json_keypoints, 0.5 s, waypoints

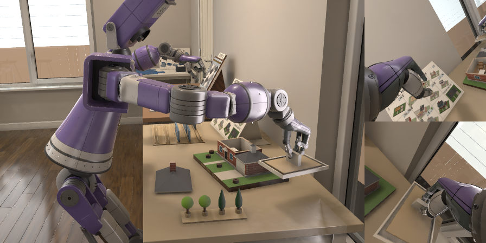R 622 -273 159, 1 0 -100, 95 31 1, 7, tips 15 34 124, 24 56 125, 7 56 126, -10 42 56. L 421 412 317, 39 -15 -91, -85 31 -42, 13, tips 15 -27 125, 15 -66 126, 7 -44 74, -10 -40 66. Base. Camera 150 -1354 592, 10 96 -27, 99 -11 -2
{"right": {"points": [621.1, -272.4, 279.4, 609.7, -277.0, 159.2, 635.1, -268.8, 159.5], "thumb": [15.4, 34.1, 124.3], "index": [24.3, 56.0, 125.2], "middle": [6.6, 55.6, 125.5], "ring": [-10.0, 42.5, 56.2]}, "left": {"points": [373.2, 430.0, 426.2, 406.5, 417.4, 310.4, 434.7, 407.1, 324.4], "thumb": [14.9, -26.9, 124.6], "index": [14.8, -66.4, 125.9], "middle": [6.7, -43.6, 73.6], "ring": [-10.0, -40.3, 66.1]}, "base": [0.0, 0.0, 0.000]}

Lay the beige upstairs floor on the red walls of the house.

{"right": {"points": [587.0, -148.3, 320.3, 582.3, -156.4, 200.2, 595.5, -141.3, 200.4], "thumb": [17.1, 54.6, 116.7], "index": [22.3, 47.4, 122.0], "middle": [5.2, 45.8, 121.2], "ring": [-10.0, 42.5, 56.1]}, "left": {"points": [373.2, 430.1, 426.2, 406.5, 417.5, 310.4, 434.7, 407.2, 324.3], "thumb": [14.7, -26.8, 124.6], "index": [14.6, -66.2, 125.9], "middle": [6.6, -43.7, 73.8], "ring": [-9.9, -40.2, 65.3]}, "base": [0.0, 0.1, 0.000]}
